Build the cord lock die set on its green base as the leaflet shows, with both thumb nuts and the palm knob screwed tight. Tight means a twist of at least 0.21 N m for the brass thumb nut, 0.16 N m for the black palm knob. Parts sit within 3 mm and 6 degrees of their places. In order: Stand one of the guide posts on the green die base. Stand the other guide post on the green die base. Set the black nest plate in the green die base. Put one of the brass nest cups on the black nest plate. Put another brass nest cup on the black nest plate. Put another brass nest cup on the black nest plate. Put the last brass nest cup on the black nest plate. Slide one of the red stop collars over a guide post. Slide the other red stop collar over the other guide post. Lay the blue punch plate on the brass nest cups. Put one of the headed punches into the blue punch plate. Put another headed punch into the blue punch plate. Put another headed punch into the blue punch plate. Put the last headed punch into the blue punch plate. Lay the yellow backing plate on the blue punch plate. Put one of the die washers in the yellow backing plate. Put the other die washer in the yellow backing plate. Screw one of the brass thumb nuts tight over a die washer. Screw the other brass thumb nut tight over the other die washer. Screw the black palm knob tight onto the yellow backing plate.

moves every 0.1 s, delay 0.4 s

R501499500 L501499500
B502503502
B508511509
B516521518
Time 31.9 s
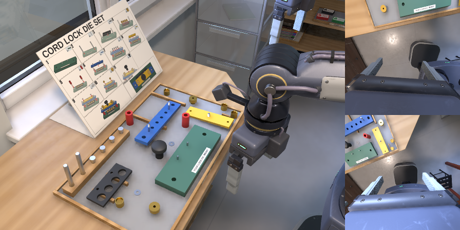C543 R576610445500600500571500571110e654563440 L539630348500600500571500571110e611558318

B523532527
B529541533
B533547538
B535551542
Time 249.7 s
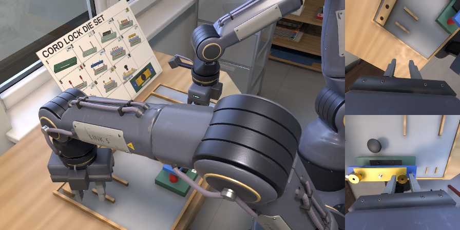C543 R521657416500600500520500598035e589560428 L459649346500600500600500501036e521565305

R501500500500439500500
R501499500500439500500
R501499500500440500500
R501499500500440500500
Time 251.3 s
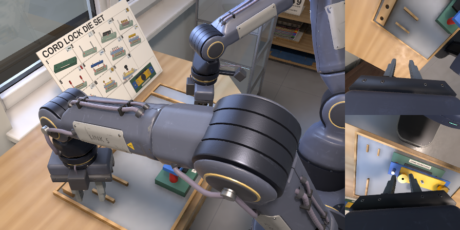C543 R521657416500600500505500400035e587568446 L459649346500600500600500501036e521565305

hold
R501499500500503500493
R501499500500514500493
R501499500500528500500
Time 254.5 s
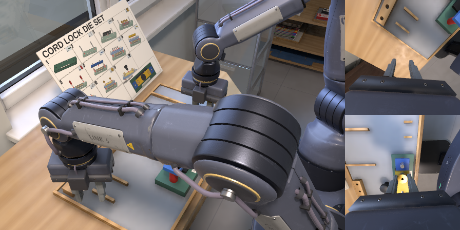C543 R521657416500600500579500438025e589557417 L459650346500600500600500501036e521565305

R501500500500520500500
R501500500500507500500
hold
hold
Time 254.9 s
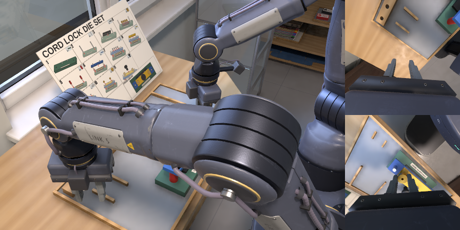C543 R521657416500600500518500402025e588557410 L459649346500600500600500501036e521565305

R501500500500500500515
R501500500500500500510
hold
hold
R502499500500497500500
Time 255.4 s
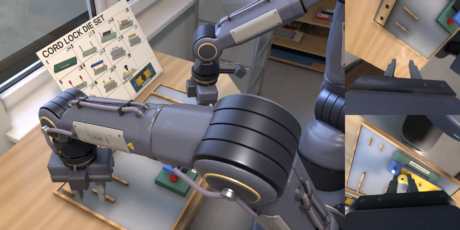C543 R521657416500600500511500401025e588557409 L459650346500600500600500501036e521565305

R502499500500486500500
R501499500500472500500
R501499500500457500500
R501499500500446500500
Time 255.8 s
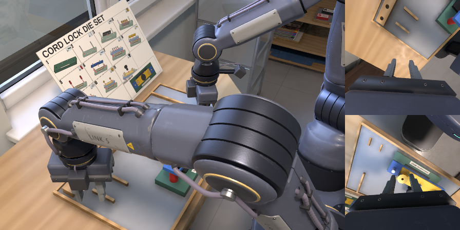C543 R521657416500600500513500401035e588557409 L459650346500600500600500501036e521565305

R501500500500441500500
R501500501500440500500
R501499500499438500500
R501499500499440500500
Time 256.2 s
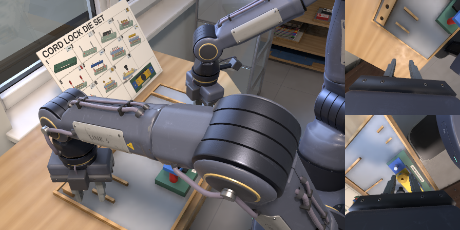C543 R521657415500600500565500424035e588557414 L459649346500600500600500501036e521565305

R501499500500440500500
R501500500500439500500
R501500500500438500500
R501499500500440500500
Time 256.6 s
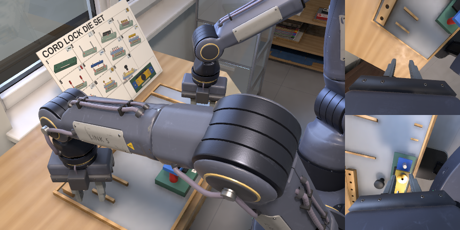C543 R521657415500600500600500503035e588558420 L459649346500600500600500501036e521565305

R501499500500439500500
R501500500500439500500
R501500500500439500500
R501499500500439500500
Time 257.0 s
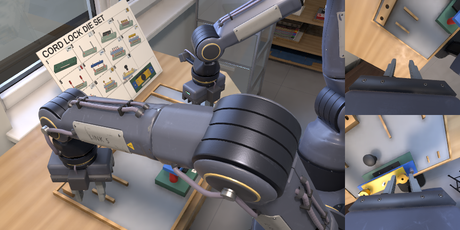C543 R521657415500600500561500580035e589559425 L459649346500600500600500501036e521565305

R501499500500439500500
R501500500500439500500
R501500500500440500500
R501500500500439500500
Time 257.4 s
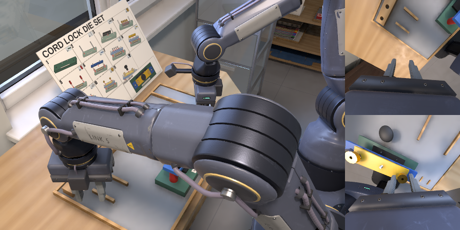C543 R521657415500600500476500597035e589560430 L459649346500600500600500501036e521565305

R501499500500439500500
R502499500500439500500
R501499500500440500500
R501500500500439500500
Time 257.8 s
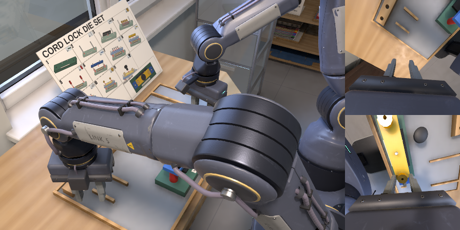C543 R521657416500600500410500543035e588562435 L459649346500600500600500501036e521565305

R501500500500439500500
R501500500500440500500
R501499500500439500500
R501499500500442501500
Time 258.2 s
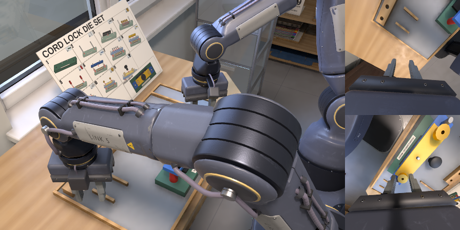C543 R521657415500600500410500456035e588564439 L459649346500600500600500501036e521565305

R501499500500451500500
R501500500500464500493
R501500500500479500500
R501500500500492500493
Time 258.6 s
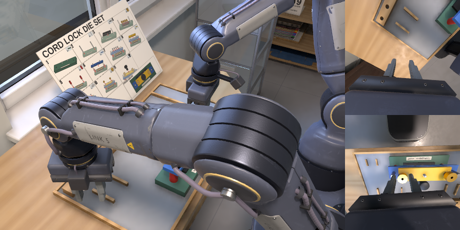C543 R521657416500600500477500403035e588567444 L459650346500600500600500501036e521565305

R501499500500499500493
hold
R501499500500501500493
hold
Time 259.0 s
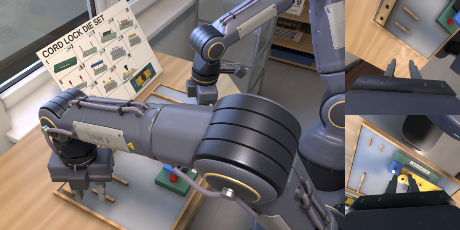C543 R521657416500600500512500401028e587568446 L459649346500600500600500501036e521565305

R501499500500500500493
R501499500500502500500
R501499500500514500500
R501499500500528500500
R501499500500544500500
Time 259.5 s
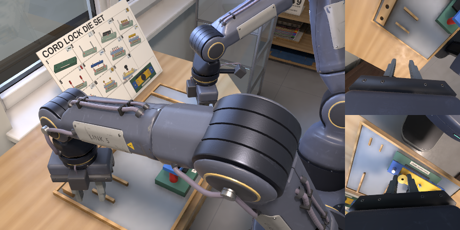C543 R521657416500600500512500401026e587568446 L459649346500600500600500501036e521565305

R501499500500555501500
R501499500500560501500
R501499500500560501500
R501499500499560500500
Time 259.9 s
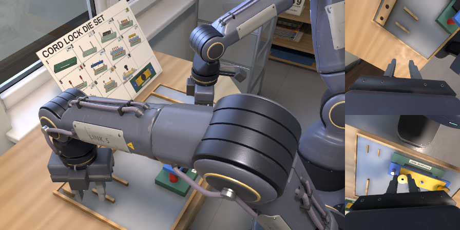C543 R521657416500600500474500403025e587567444 L459649346500600500600500501036e521565305

R501499500499561500500
R501499500500561501500
R501499500500562501500
R501499500500560500500
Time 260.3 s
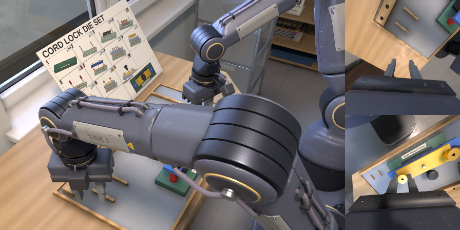C543 R521657415500600500409500458026e588564439 L459649346500600500600500501036e521565305

R501499500500560500500
R501499500500560500500
R501499500500560500500
R501499500500561500500
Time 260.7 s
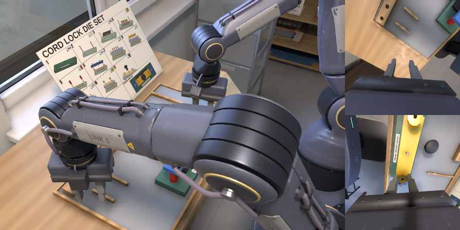C543 R521657415500600500411500545025e588562434 L459649346500600500600500501036e521565305

R501499500500561500500
R501499500500561500500
R502499500500561500500
R502499500500561500500
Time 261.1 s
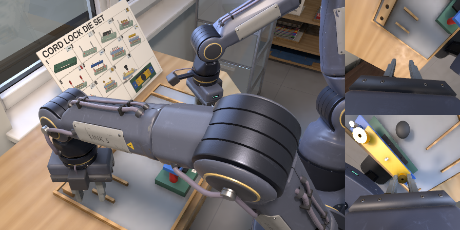C543 R521657416500600500478500598025e589560430 L459649346500600500600500501036e521565305

R501499500500561500500
R501499500500561500500
R501499500500561500500
R501499500500562500500e498497483
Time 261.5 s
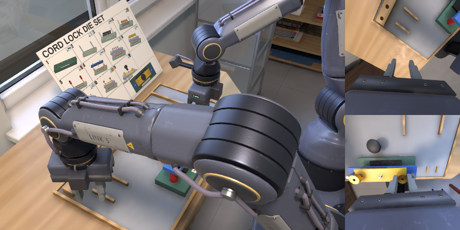C543 R521657416500600500562500579025e589559426 L459650346500600500600500501036e521565305

R501499499500560500500
R501499499500560500500
R501500500500560500500
R501500500500561500500
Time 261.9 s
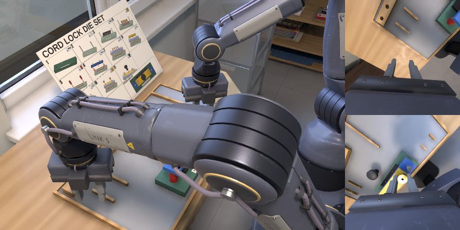C543 R521657416500600500600500500025e589558420 L459649346500600500600500501036e521565305

R501500500500558500500
R501499500500549500500
R501500500500537500500
R501499500500521501500e499500489
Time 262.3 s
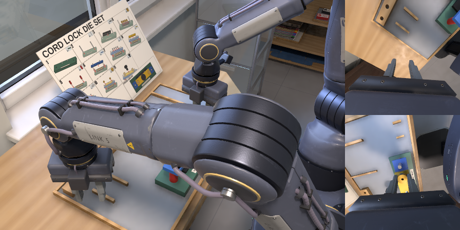C543 R522657416500600500563500422025e588557413 L459649346500600500600500501036e521565305

R501499500500507501500
hold
hold
R500499500500499500515
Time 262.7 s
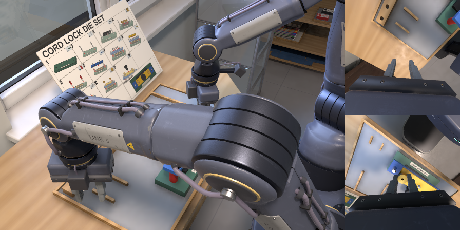C543 R522657415500600500513500401025e588557408 L459650346500600500600500501036e521565305

R500499500500499500510
hold
hold
hold
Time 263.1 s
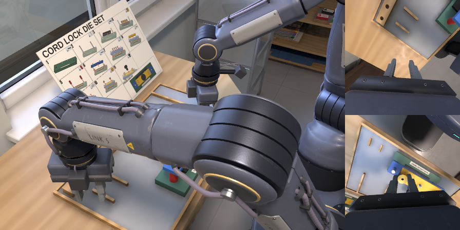C543 R521657416500600500512500401025e587557407 L459649346500600500600500501036e521565305

hold
R502500500500498500500
R502500500500487500500
R501500500500473500500
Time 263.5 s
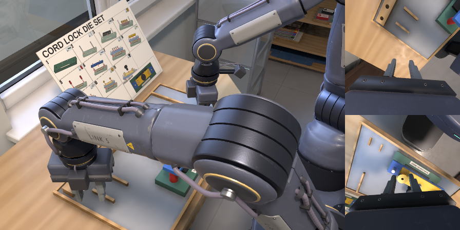C543 R521657415500600500512500401035e587557407 L459650346500600500600500501036e521565305

R501499501500457500500
R501499501500446500500
R501499501499440500500
R501500500499438500500
R501499500500439501500
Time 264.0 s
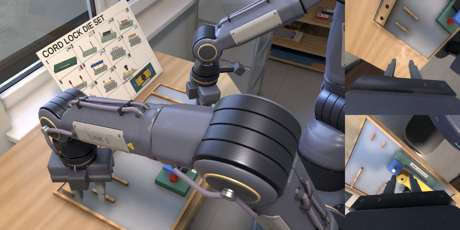C543 R521657415500600500538500408035e588557410 L459650346500600500600500501036e521565305

R501499500500438501500
R501500500500440500500
R501500500500439500500
R501499500500439500500
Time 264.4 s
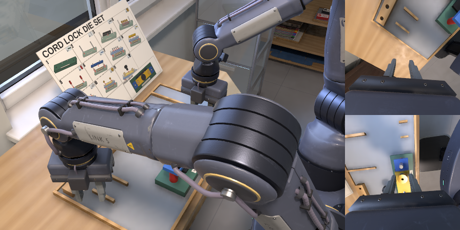C543 R521657416500600500595500470035e588557418 L459650346500600500600500501036e521565305

R502499500500439500500
R501499500500440500500
R501500500500439500500
R501500500500439500500
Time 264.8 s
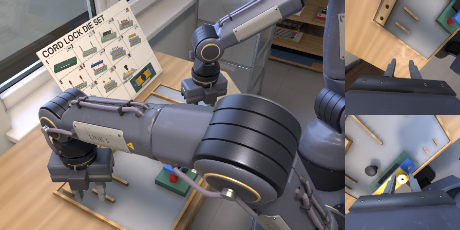C543 R521657416500600500583500556035e589558423 L459650346500600500600500501036e521565305

R501500500500440500500
R501499500500439500500
R501499500500440500500
R501499500500440500500
